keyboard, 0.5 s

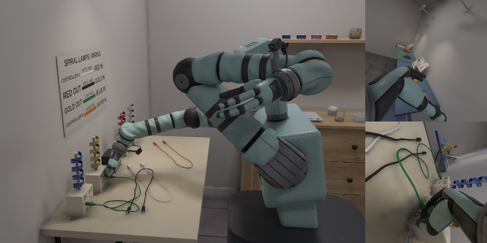R -308 624 1299, -44 90 5, -11 0 -99, 3, tips 17 28 90, 15 48 92, 5 37 53. L 76 150 639, -94 30 16, 15 -4 99, 81, tips 13 10 103, 18 -89 104, 3 -89 105. Base. Camera 659, 0 28 96, 100 0 0

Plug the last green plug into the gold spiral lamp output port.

R> d9 r19 s1 e2 z14 thumb -3 -10 0 index -1 11 -1 middle 0 -1 6
